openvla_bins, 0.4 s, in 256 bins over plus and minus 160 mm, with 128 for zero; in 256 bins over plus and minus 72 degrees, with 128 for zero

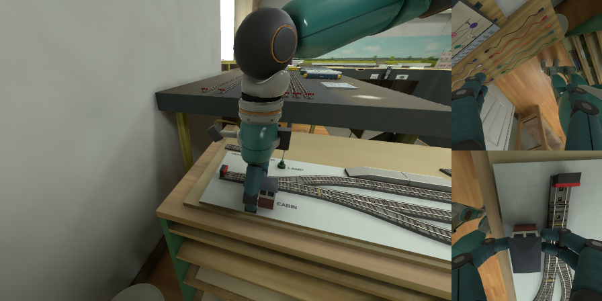R 55 80 311, 4 87 50, 28 -49 83, 41, tips 0 -31 129, 12 27 131, -12 27 131. L -388 37 -241, 0 87 50, 79 -31 53, 126, tips 0 75 145, 12 -74 147, -12 -74 147. Base. Head -43 30. Camera 256, 0 -87 -49

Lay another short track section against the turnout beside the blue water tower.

128 126 127 128 128 128 98 128 128 128 128 128 128 128 128 128 128 128 128 128 128 128 255 128 128 128 128 128 128 128 128 128 128 128 128 128 128
